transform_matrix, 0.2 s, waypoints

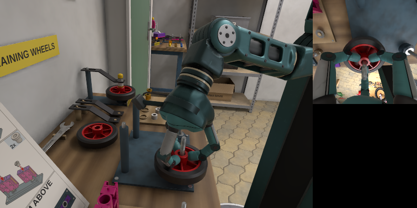R 398 -39 47, 0 0 -100, -93 -36 0, 22, tips 0 -21 135, 16 9 136, -17 10 136. Base. Camera 615 217 329, -46 -78 -43, -87 49 4
matrix: 0.364 -0.932 -0.001 0.398 -0.932 -0.364 -0.001 -0.039 0.001 0.001 -1.000 0.047; gripper: 0.022; thumb: 0.000 -0.021 0.135; index: 0.016 0.009 0.136; middle: -0.017 0.010 0.136
base: 0.000 0.000 0.000

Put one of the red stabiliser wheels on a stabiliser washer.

matrix: 0.364 -0.932 -0.001 0.397 -0.932 -0.364 -0.001 -0.039 0.001 0.001 -1.000 0.045; gripper: 0.008; thumb: 0.000 -0.015 0.131; index: 0.006 0.006 0.130; middle: -0.007 0.008 0.131
